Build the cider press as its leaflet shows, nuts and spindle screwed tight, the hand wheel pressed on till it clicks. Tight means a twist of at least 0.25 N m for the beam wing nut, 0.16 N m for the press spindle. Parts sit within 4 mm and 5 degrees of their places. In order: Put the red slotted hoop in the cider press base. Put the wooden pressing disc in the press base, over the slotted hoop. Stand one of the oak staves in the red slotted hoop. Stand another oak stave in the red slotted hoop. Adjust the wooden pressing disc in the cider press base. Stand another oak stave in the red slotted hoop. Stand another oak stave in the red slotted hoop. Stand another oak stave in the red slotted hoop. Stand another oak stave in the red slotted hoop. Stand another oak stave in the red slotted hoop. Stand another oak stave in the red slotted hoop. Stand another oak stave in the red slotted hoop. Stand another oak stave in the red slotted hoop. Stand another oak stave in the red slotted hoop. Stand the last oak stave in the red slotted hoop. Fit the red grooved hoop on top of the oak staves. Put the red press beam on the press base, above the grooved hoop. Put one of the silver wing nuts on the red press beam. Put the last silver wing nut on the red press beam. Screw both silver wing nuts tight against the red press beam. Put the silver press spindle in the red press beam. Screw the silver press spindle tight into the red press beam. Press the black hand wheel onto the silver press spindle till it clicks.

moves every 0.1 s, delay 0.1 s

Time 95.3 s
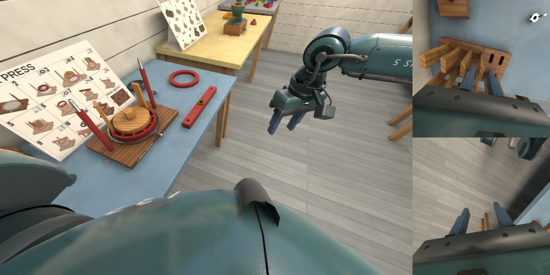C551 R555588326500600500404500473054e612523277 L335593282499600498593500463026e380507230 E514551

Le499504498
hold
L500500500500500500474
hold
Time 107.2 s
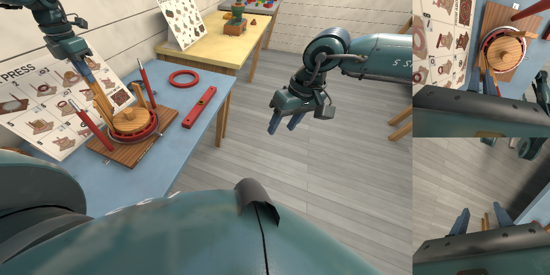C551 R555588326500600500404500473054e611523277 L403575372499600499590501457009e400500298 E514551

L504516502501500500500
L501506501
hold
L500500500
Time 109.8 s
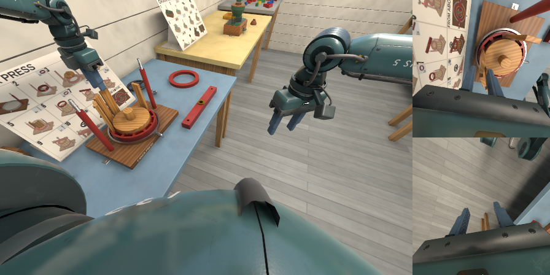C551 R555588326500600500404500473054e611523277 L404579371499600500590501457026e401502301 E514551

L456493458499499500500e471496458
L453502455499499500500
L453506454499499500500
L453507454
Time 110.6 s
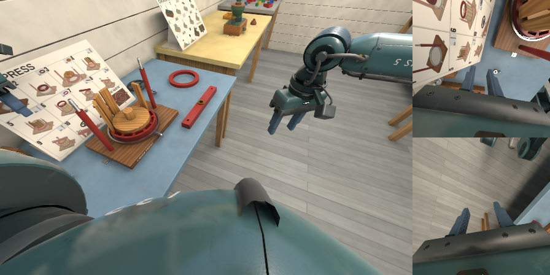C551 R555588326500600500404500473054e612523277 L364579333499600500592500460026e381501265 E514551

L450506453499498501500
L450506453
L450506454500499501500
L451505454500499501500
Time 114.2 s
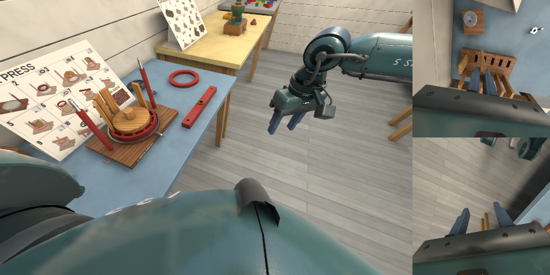C551 R555588326500600500404500473054e612523277 L327576296498600498591501458009e379504246 E514551

L545464535500508499500
L544465535500508499500
L544465535501507499500
L544465535501507499500
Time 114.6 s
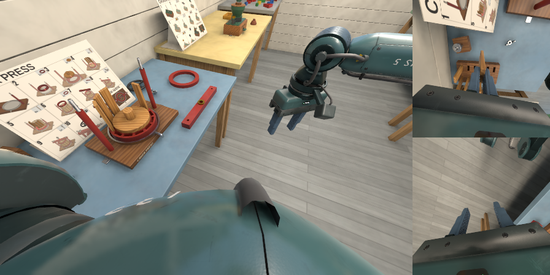C551 R555588326500600500404500473054e612523277 L346560311498600498585501448009e384495248 E514551

L544465534500508499500
L544465535500508499500e506493518
L544465535500508499500e506494521
L543466536501507499500e510493525
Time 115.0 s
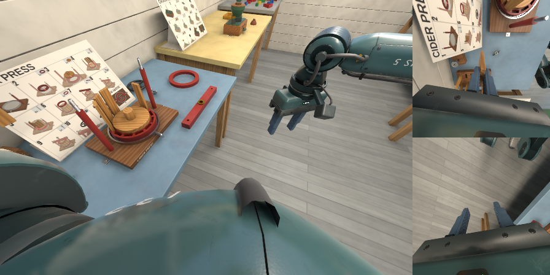C551 R555588326500600500404500473054e612523277 L366545327498600498579500438009e389489255 E514551

L544470538501507500500e509496531
L543474541500508500500
L542480545500508500500
L542485549501508500500e522499547
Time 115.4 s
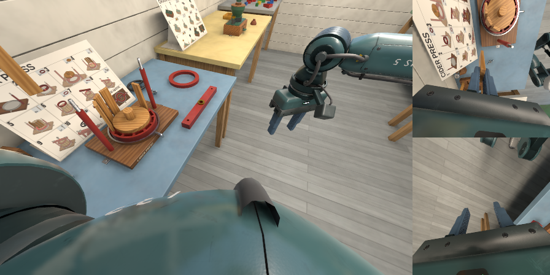C551 R555588326500600500404500473054e612523277 L384532344498600498571500430009e394487268 E514551

L540492551501508500500e524505550
L537498553501508499500e527511552
L536510552501507499500e529515551
L533523548501506500500e524521545
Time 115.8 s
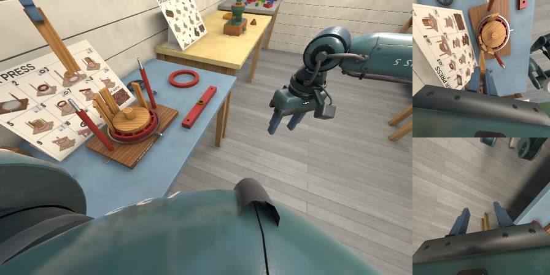C551 R555588326500600500404500473054e612523277 L402530366499600499562500422009e405488290 E514551

L525539537501505500500e512523532
L516552526501503500500e499524520
L507551513501502500500e490519508
L501545504e487513501
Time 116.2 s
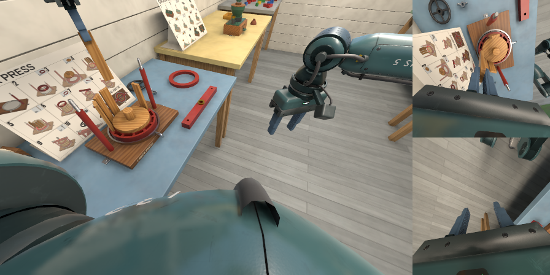C551 R555588326500600500404500473054e612523277 L412548380499600498557500418009e411498306 E514551

L499541500
L499539500
L499538500
L500538500
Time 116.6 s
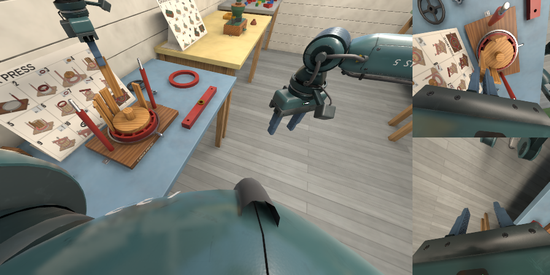C551 R555588326500600500404500473054e612523277 L412566381499600499556500417009e407503306 E514551

L500534500
L500527500
L500515500
L500506500
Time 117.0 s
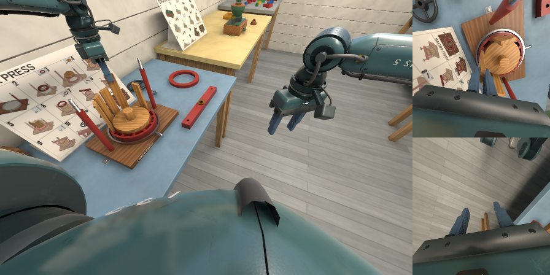C551 R555588326500600500404500473054e612523277 L412580381499600499556500417009e405508308 E514551

hold
hold
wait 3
L500503499
L501507498
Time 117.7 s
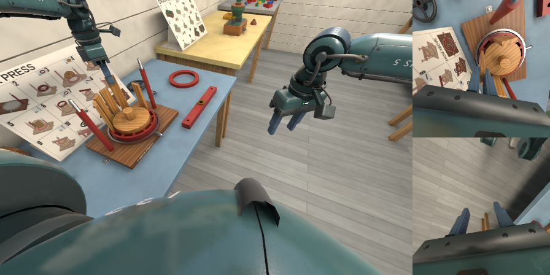C551 R555588326500600500404500473054e612523277 L412580381499600499556500417009e405508308 E514551

L500511498
L499513499
L499515500500499500500
L500515500
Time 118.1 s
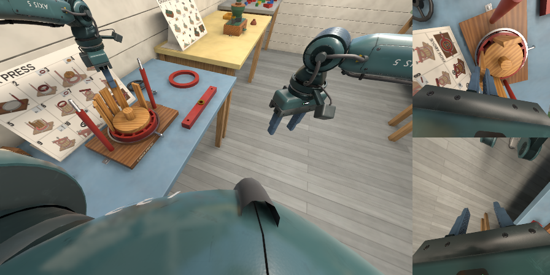C551 R555588326500600500404500473054e612523277 L412585381499600500556500417009e404509308 E514551

L500510500
hold
hold
hold
L500500500500500500517
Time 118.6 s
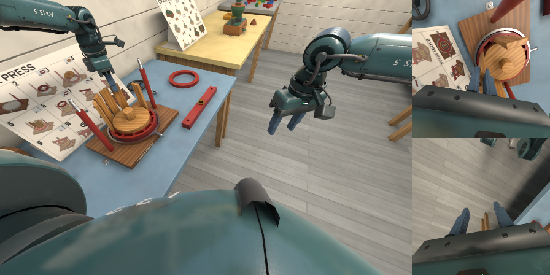C551 R555588326500600500404500473054e612523277 L412589381499600500557500418009e404511309 E514551

hold
L500499500
L500496500
L499482499
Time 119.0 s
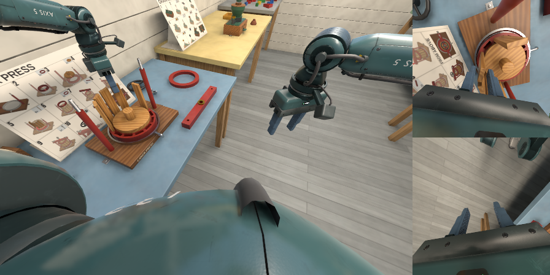C551 R555588326500600500404500473054e612523277 L412588380499600500557500418026e404511309 E514551

L496468497
L482468484500497500500
L465479470500494500500
L453492461500493500500
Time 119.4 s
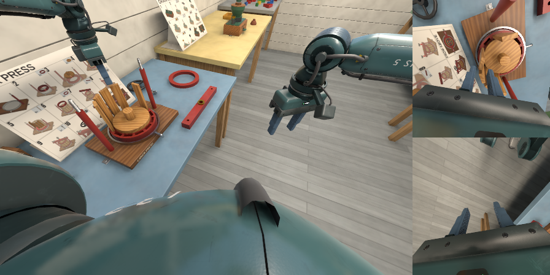C551 R555588326500600500404500473054e611523277 L409578377498600500558501419026e401506304 E514551

L450501457499492500500e459510457
L451505457499492500500e461517456
L452506458499492500500e467519457
L455506461499492500500e474519460
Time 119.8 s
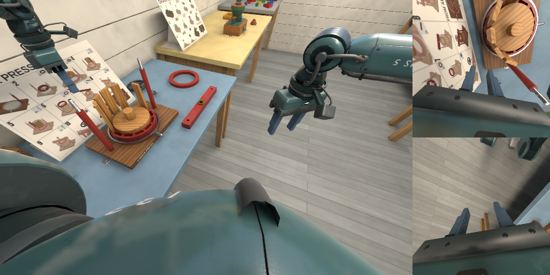C551 R555588326500600500404500473054e612523277 L388576360499600500567501426026e385509286 E514551

L457506463499493500500e482513464
L456506462499493501500e490501466
L452505459499492501500e495491467
L449504457499492501500
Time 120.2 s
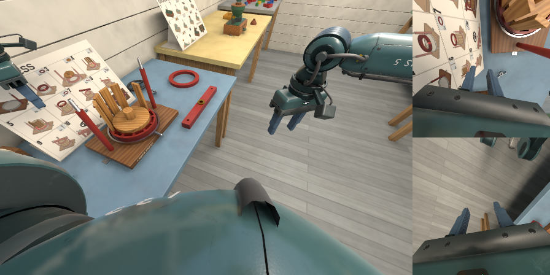C551 R555588326500600500404500473054e612523277 L369578343499600499575500434026e376514269 E514551

L447505456500491501500
L448505457500491500500
L448505457499492500500
L449505457499492501500
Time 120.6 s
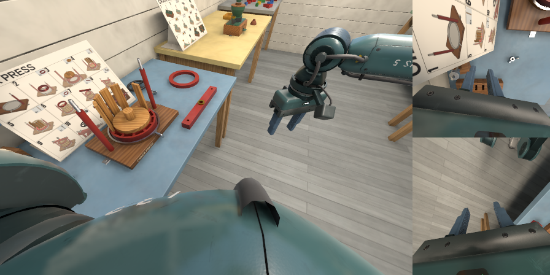C551 R555588326500600500404500473054e612523277 L346581324499600499583500444026e376510257 E514551

L449505457500491501500
L448505457500491501500
L449505458499492501500
L456504463499493500500
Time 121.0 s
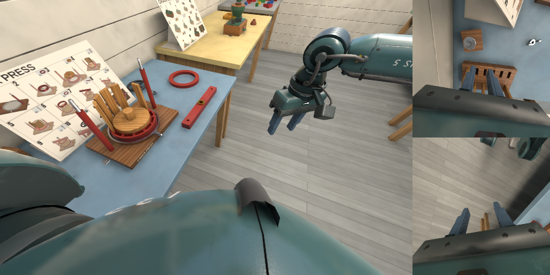C551 R555588326500600500404500473054e612523277 L324583305499600499590500456026e375512252 E514551

L467503472500495500500
L480502483500497501500
L491501493
L497500498
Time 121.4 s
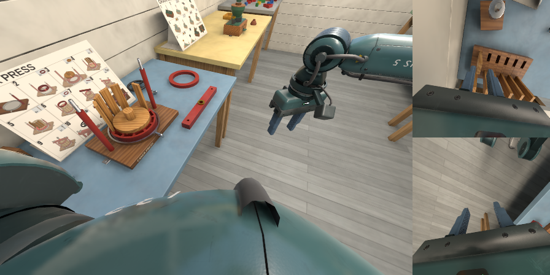C551 R555588326500600500404500473054e612523277 L310585293500600499593500463026e373518253 E514551

hold
hold
hold
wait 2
L500511500
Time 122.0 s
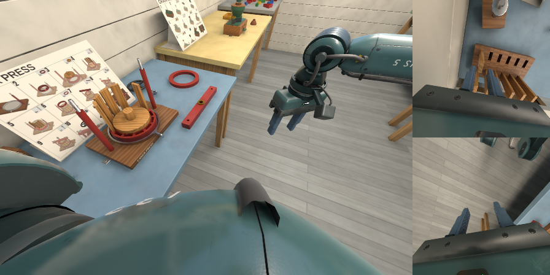C551 R555588326500600500404500473054e612523277 L309585292499600499593501463026e372518254 E514551

L500520500
L500522501
L500518500
L500511500
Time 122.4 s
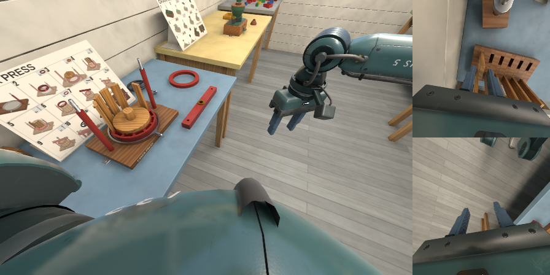C551 R555588326500600500404500473054e612523277 L309592292499600499593500463026e372521254 E514551

hold
hold
L500499500500500500474
hold
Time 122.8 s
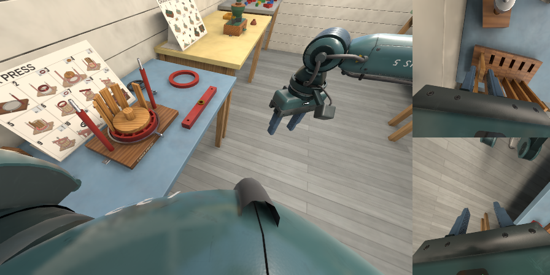C551 R555588326500600500404500473054e612523277 L309594292499600499593501463026e372522254 E514551

hold
hold
hold
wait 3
L501483500
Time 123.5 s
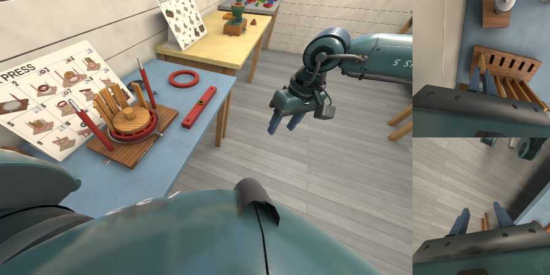C551 R555588326500600500404500473054e612523277 L309594292499600499593501463009e372522254 E514551

L504466502
L518459511500505500500
L536463523500510499500
L545465530500512499500
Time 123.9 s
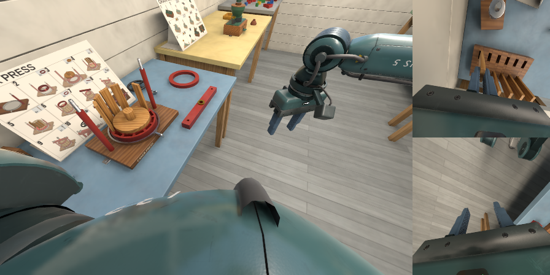C551 R555588326500600500404500473054e612523277 L312582294499600499592501461009e373515252 E514551

L547466531500513499500
L548467532500513499500
L549468532500513499500e509485500
L549468532500513499500
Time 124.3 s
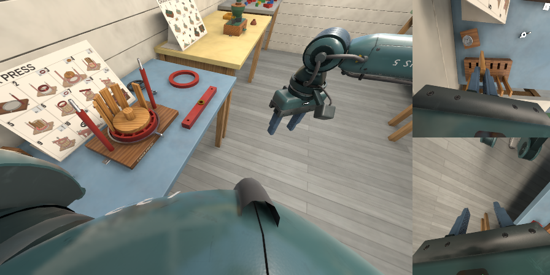C551 R555588326500600500404500473054e612523277 L332567308498600498583500444009e378504250 E514551

L548468532500513499500
L548468532501513499500
L548468532501513499500
L547468532500513499500
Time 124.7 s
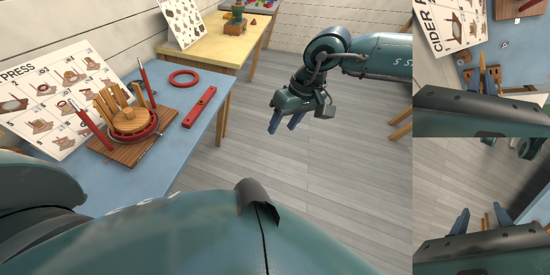C551 R555588326500600500404500473054e612523277 L353553322498600498570500429009e382498253 E514551

L547468532500513499500
L547469533501513499500e516484526
L547471534501513500500e520482529
L547476537500513500500e523485534
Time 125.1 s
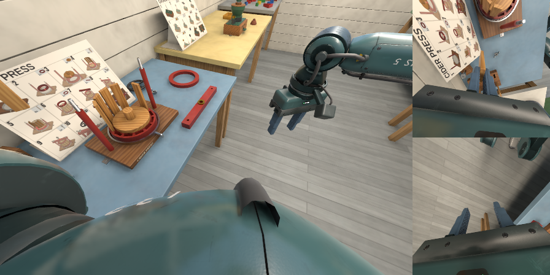C551 R555588326500600500404500473054e612523277 L374539336498600499555500416009e388492263 E514551

L547480541500514499500e526488538
L546485544501514499500e528492542
L545490546501513500500e527501545
L544496549501513500500e528509548
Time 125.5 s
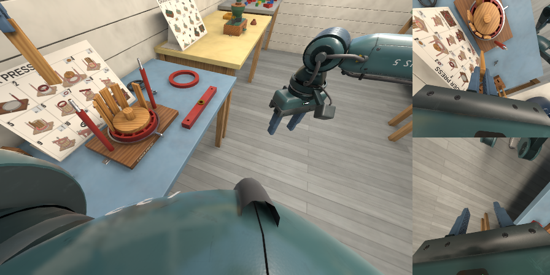C551 R555588326500600500404500473054e612523277 L394530353498600498536499407009e399486280 E514551

L542502550501513500500e531514550
L540512548501512499500e532518547
L537524544501511499500e528523542
L527540534501509500500e516523529
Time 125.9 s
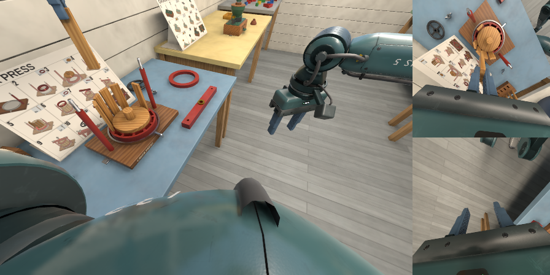C551 R555588326500600500404500473054e612523277 L411530372498600499519499402009e412492301 E514551

L516551522501505500500e501521517
L507550511501502500500e489519508
L502544504
L500540501
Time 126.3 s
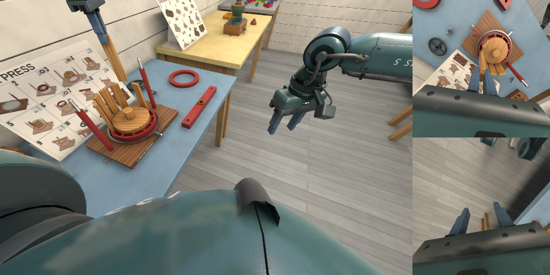C551 R555588326500600500404500473054e612523277 L422551384498600499508499400009e415501310 E514551

L499539500
L499539500
L499537500
L499533500
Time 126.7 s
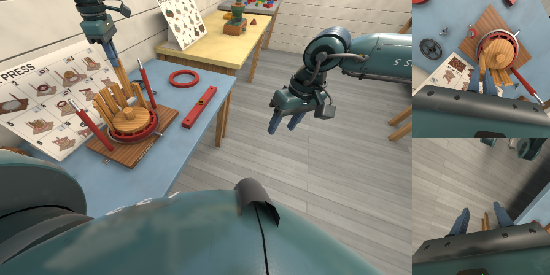C551 R555588326500600500404500473054e612523277 L422568385498600499508499400009e411506311 E514551

L500526500
L500516500
hold
L500501500
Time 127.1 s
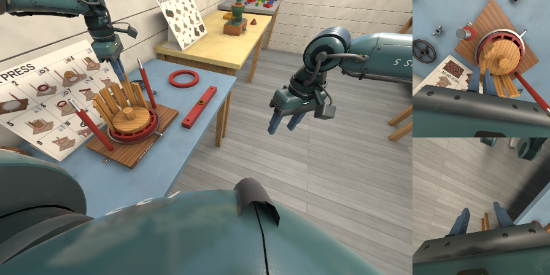C551 R555588326500600500404500473054e612523277 L422580385498600499508500400009e410509312 E514551

hold
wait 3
L500503499
L500507499
L499511499
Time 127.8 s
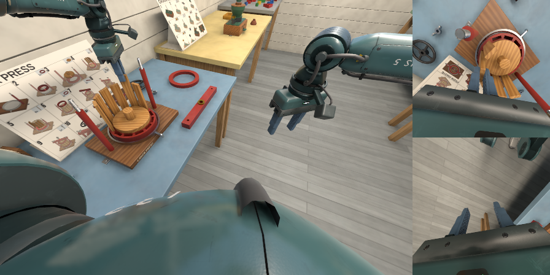C551 R555588326500600500404500473054e612523277 L422581385498600500508500400009e410510312 E514551

L499513500
L500514500
L500514500
L500509500
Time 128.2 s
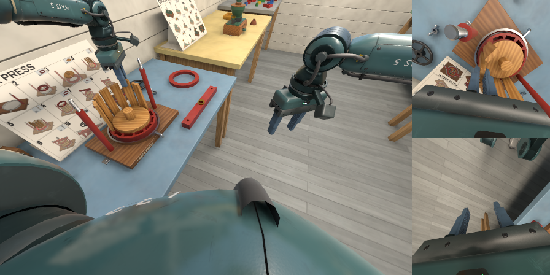C551 R555588326500600500404500473054e612523277 L422586384499600499508500400009e410512313 E514551

hold
hold
L499501500500500500517
hold
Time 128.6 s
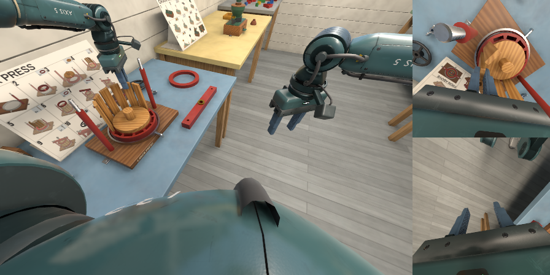C551 R555588326500600500404500473054e612523277 L422588385498600500508500400009e410512314 E514551

L500499500
L501496500
L500483500
L498469496499499500500
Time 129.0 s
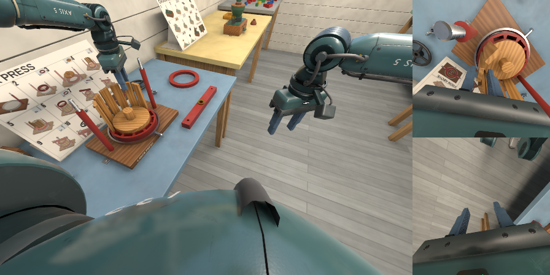C551 R555588326500600500404500473054e612523277 L422588384498600500508500400026e409512313 E514551

L488468480498495501500
L477477461497491502500
L470490449495488502500e461490461
L467500444494486502500
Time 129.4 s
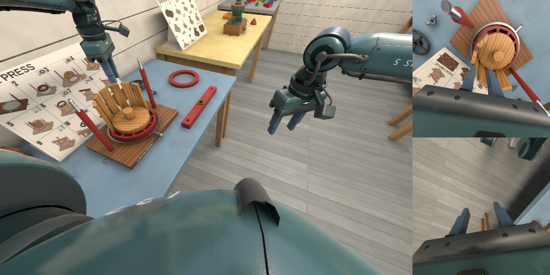C551 R555588326500600500404500473054e611523277 L417576376497600497515498401026e403505305 E514551

L466505443494485503500
L467505443495486503500
L470504446495487503500
L471505450495487504500
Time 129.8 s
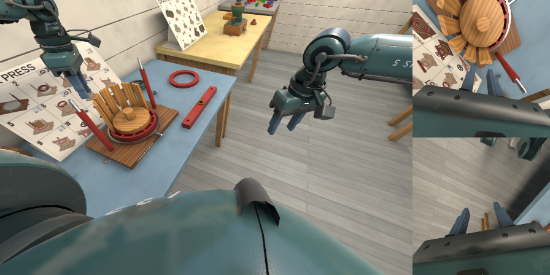C551 R555588326500600500404500473054e612523277 L402576352495599490536492407026e386507286 E514551

L472505452495488504500e483506462
L473505452495488504500e492493462
L471503451495488504500
L468503447495487505500
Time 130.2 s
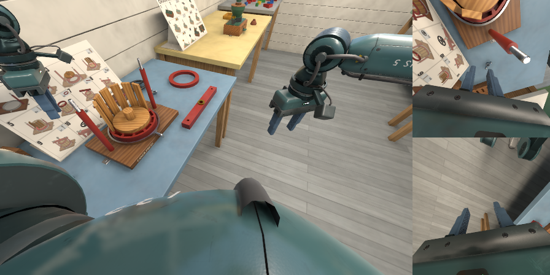C551 R555588326500600500404500473054e612523277 L390578331492598483553490416026e378509268 E514551

L466504444495486506500
L465504442495486506500
L465504442495486506500
L465504443496486506500
